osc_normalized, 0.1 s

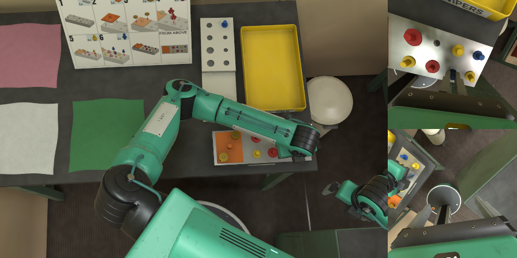R 398 -216 1094, 0 0 -100, 0 -100 0, 110. L 488 -33 912, 5 -1 -100, 69 -72 4, 12. Base. Camera 88 72 2221, 21 15 -97, 57 -82 0

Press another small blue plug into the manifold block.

[0.000, 0.000, 0.000, 0.000, 0.000, 0.000, -1.00, 0.000, 0.000, 0.000, 0.000, 0.000, 0.000, 1.00, 0.000, 0.000, 0.000]
